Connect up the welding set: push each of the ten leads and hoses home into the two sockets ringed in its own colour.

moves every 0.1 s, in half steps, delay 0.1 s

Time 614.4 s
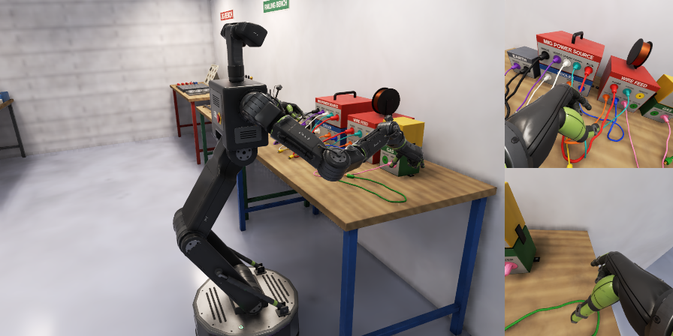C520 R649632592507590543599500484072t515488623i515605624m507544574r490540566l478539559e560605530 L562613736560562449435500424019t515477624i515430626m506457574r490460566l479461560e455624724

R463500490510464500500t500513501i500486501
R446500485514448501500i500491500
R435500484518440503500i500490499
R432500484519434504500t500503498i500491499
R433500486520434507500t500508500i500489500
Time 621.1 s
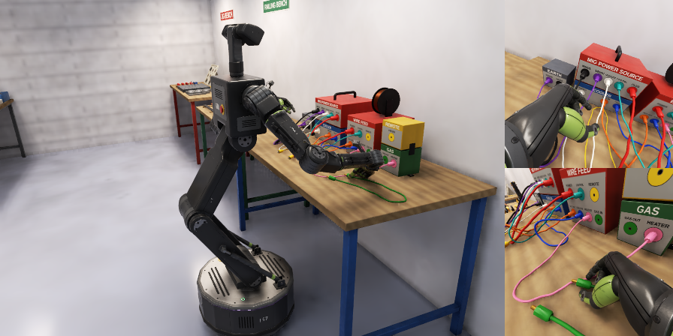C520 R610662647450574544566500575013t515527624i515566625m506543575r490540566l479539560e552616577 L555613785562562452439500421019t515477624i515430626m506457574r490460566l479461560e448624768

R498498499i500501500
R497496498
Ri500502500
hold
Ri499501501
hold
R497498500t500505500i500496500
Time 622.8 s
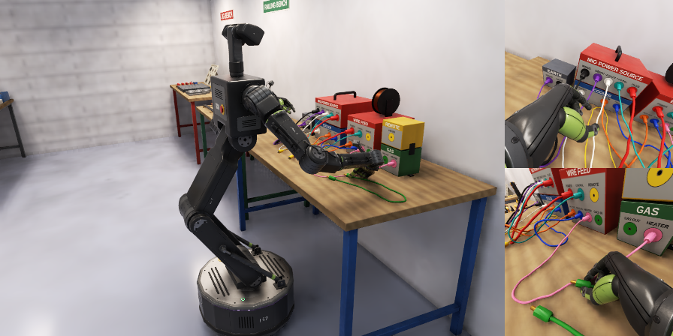C520 R610662647450574544566500575002t515534624i516559626m506543572r490540564l479539558e552616577 L555613785562562452439500421019t515477624i515430626m506457574r490460566l479461560e448624768

Ri508462479m500500497r500500497
Rm500500497r500500497l501500498
Rt505536482m500500497r500500497l500500498
hold
Rt505534483i508463480m500500498
Rt503521491i505476489m500500501r500500501l500500501
Rt501502498i501497497m500500505r500499503l500500503
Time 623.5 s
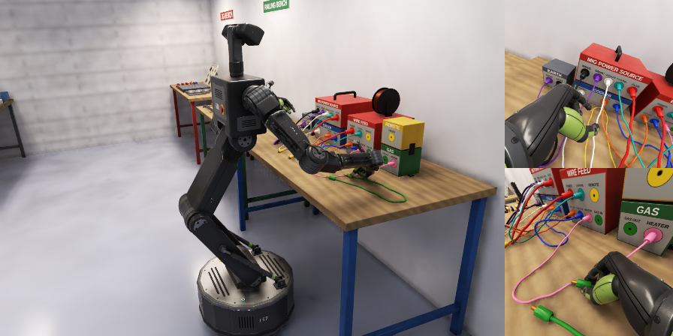C520 R610662647450574544566500575002t515535624i515559626m506544567r490540559l479540554e552616577 L555613785562562452439500421019t515477624i515430626m506457574r490460566l479461560e448624768

Rt501493500i500507499r500501505l500499503
Rt500492500i499508499m500501504r500500504
Rt500492501i499507500m500500502r500501503l500500502
Rt500497500i499506500m500500502
Rr500500502l500500502
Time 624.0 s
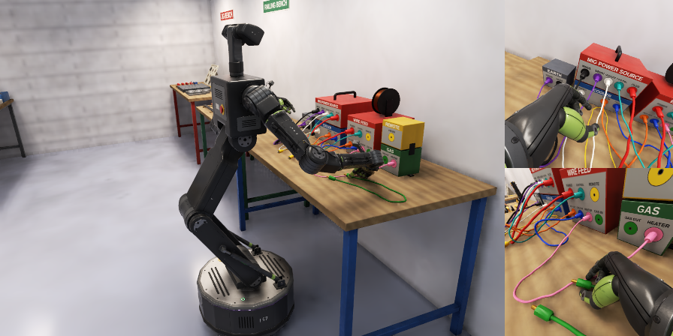C520 R610662647450574544566500575013t515527624i515566625m507544573r490540564l478539557e552616577 L555613785562562452439500421019t515477624i515430626m506457574r490460566l479461560e448624768

Rt500501500
R496496502i500502501
R495496504l501500501
R495498504
Ri500499500
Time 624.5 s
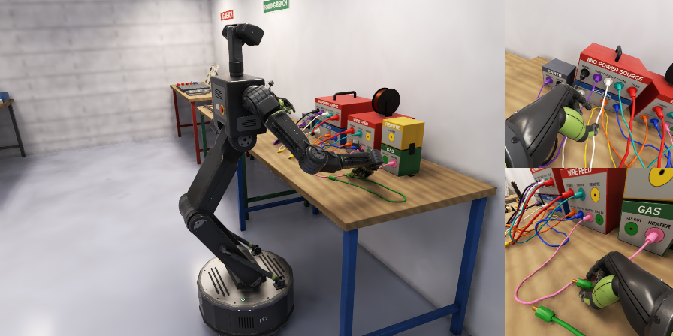C520 R609662647450574544566500575016t515526624i515569625m507544574r491540566l478539559e552617577 L555613785562562452439500421019t515477624i515430626m506457574r490460566l479461560e448624768

R497500500
Rt500503500i500497500
Rt500504500i500495500
Rt500504500i500495500
Rt500504500i500494500
Rt500504500i500494500
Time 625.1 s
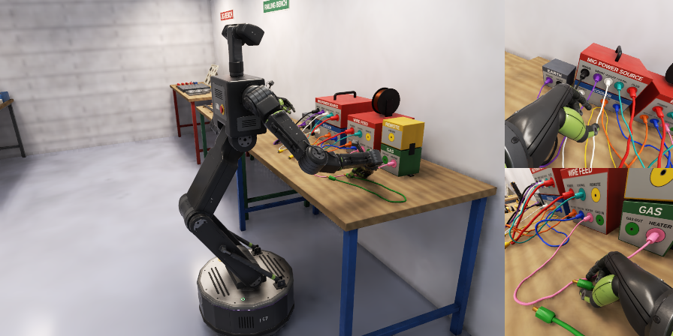C520 R609662648450574544566500575011t515530624i515566626m507544574r491540566l479539560e552617577 L555613785562562452439500421019t515477624i515430626m506457574r490460566l479461560e448624768

Rt500504500i501493499
Rt500504500i501492499
Rt500499500i501492499
Rt501510497i502487496r500500499l500500499
Rt502524491i504474489m500500497r500500497l500500498
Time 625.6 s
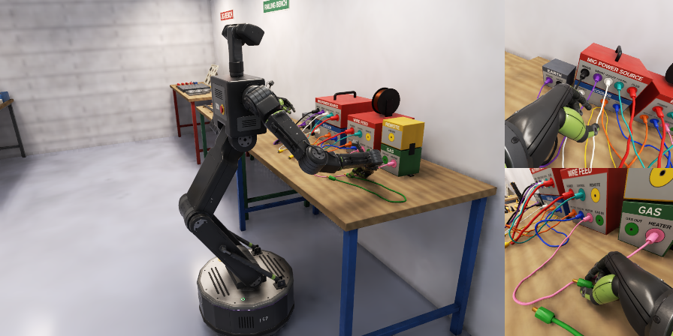C520 R609662648450574544566500575005t515533625i515562626m507544574r491540566l479539560e552617577 L555613785562562452439500421019t515477624i515430626m506457574r490460566l479461560e448624768

Rt504536483i507464481l500500497
Rt504537482i504465480m500500497r500500497
Ri501466481m500500497r500500497l501501497
Rm500500497
Rm500500497r500500497l501501498
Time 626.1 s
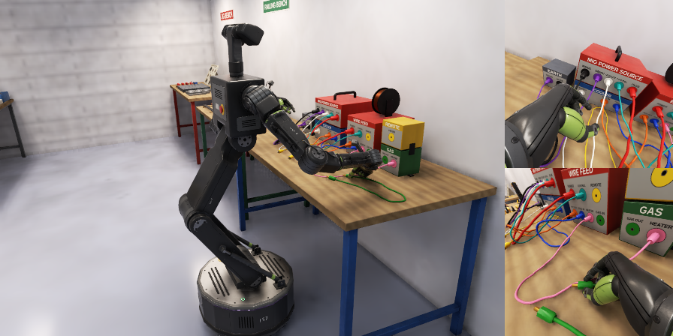C520 R609661648450574544566500575002t510534624i518556625m507544570r491540562l479539556e552617576 L554613785562562452439500421019t515477624i515430626m506457574r490460566l479461560e448624768

R501500498t510538482m500500497r499500497l500500498
hold
R500500497m500500497r500501497l500500498
hold
R498498499
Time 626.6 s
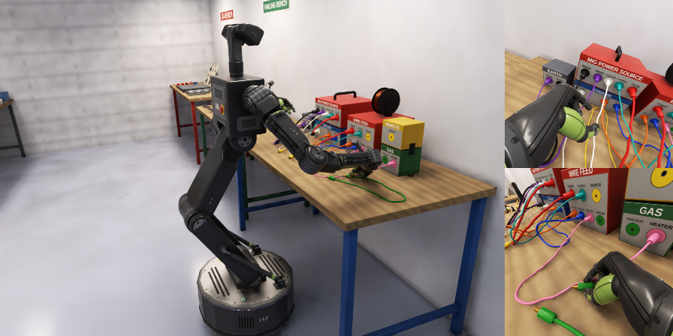C520 R609661648449574544566500575001t508533624i518555624m507544566r490540559l479540553e552617576 L555613785562562452439500421019t515477624i515430626m506457574r490460566l479461560e448624768

Ri505469482m500501498r499501499l500501499
hold
hold
Rt513538482r500502499l500501499
Rt513536484i504473485r500501500l500501500
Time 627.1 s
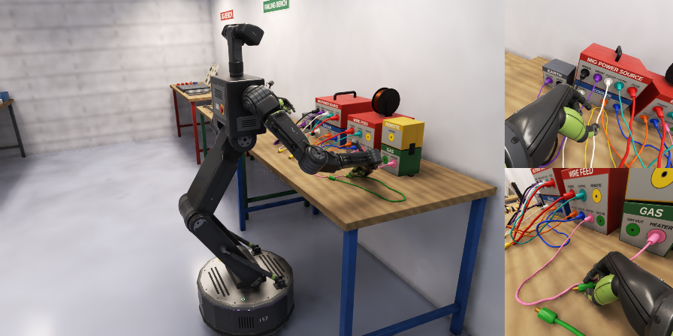C520 R609661648449574544566500575000t506534624i518553624m507545563r490541557l478541552e552617576 L555613785562562452439500421019t515477624i515430626m506457574r490460566l479461560e448624768

Rt511521493i501487494m500498503r500500503l500500501
Rt510501499i499506500m500499508r500499504l501498505
Rt510492500i498514501m500499507r500498506l501498507
Rt509492500i499514501r500499503
Rt504492501i498511501m500500502r500500502l500499504
